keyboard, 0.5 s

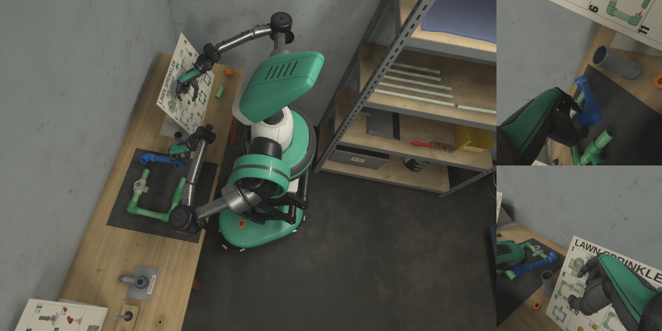R -196 1088 824, -3 86 -51, -99 -8 -9, 24, tips 15 20 124, 15 74 125, 6 43 74, -10 40 66, -21 39 59. L -223 1192 564, -16 89 -42, 94 1 -33, 15, tips 16 -27 124, 16 -69 125, 6 -45 62, -10 -43 56, -22 -42 51. Base. Camera 1305, 6 90 42, 100 -7 0

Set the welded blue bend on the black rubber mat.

L> d18 f52 w1 q5 x15
